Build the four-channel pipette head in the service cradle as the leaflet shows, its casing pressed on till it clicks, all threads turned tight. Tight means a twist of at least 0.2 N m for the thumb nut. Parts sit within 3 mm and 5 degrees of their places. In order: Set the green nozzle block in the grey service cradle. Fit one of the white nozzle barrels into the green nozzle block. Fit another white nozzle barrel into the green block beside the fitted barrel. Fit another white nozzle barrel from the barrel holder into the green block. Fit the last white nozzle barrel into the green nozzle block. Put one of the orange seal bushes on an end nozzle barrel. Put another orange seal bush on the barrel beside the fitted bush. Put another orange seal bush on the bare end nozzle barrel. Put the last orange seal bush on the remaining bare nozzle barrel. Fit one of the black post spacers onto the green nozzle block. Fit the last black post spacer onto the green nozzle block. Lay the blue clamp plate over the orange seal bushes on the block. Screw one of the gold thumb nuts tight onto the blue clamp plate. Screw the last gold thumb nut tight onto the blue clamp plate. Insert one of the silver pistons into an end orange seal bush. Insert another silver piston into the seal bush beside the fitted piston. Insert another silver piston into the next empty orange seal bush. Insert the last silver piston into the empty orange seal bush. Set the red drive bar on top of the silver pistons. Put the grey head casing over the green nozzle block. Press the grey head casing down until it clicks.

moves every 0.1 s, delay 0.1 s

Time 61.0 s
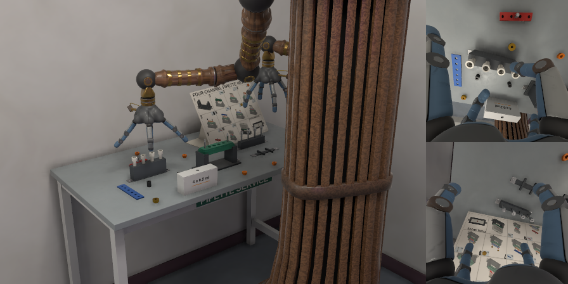C520 R564678857500600500403500478196t500390679i609500679m500609679r391500679e656615808 L429694755502600499488501599063t500548678i640500662m500465666r354500657e528619777

L488513495t500490488m500504498
L496514498501499501500t500488489m500505499
L501510499t500490494
L501503499500500501500t500492497
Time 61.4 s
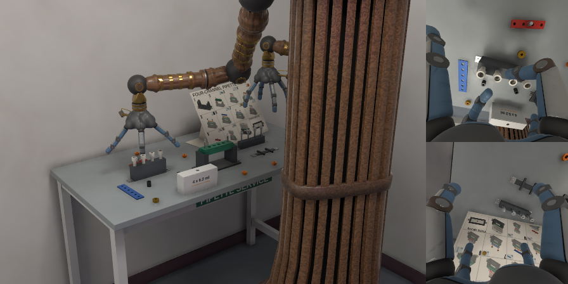C520 R564678857500600500403500478196t500390679i609500679m500609679r391500679e656615808 L424700754501600500486500599040t500532664i640500662m500473663r354500657e524620775

L501499499t500496500m500502499
Lt500498498i503500497m500514491r503500503
Lt500505500i506500495m501500500r500501500
Lt500499500m500497502r499500500
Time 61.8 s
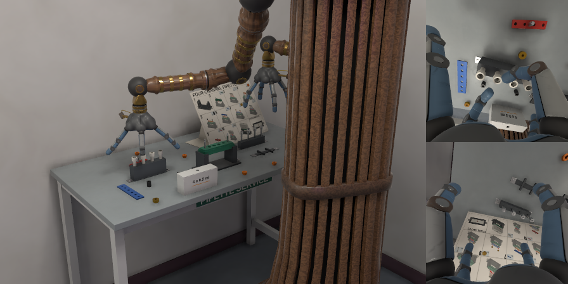C520 R564678857500600500403500478196t500390679i609500679m500609679r391500679e656615808 L424701754501600500487500599027t500527662i640500663m500481659r355500658e525620775

Li505500496
Li503500497
hold
hold
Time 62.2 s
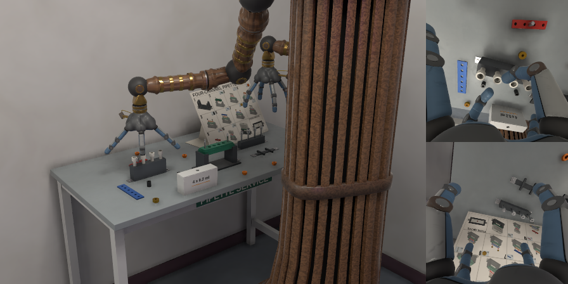C520 R564678857500600500403500478196t500390679i609500679m500609679r391500679e656615808 L424701754501600500487500599032t500526663i645500658m500475662r354500657e525620775

hold
L503498500
hold
hold
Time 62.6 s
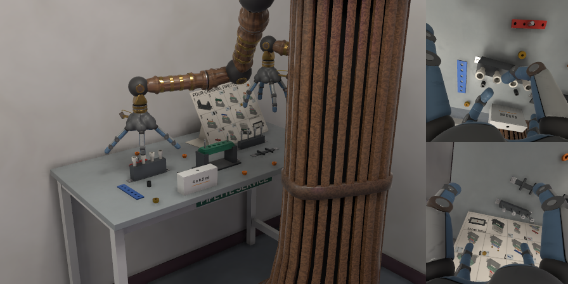C520 R564678857500600500403500478196t500390679i609500679m500609679r391500679e656615808 L424700754501600500487500599032t500526663i646500657m500475662r354500657e525620775

hold
L501506499
L501513500
L502515500500500501500
